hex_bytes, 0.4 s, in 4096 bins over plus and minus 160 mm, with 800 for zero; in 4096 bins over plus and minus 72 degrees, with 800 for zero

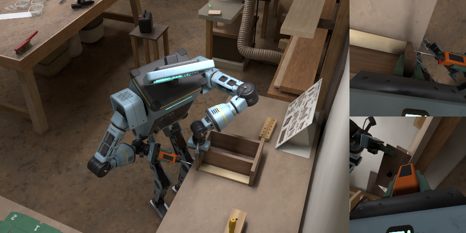R -114 1525 1310, 90 -2 -44, -26 77 -58, 42. L 59 1442 1233, 0 100 0, -92 0 40, 18. Base. Camera 2312, -3 68 73, 100 5 0

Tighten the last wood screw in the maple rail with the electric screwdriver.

8087FA84A800800800B5B80283A803800800800FFF800800800
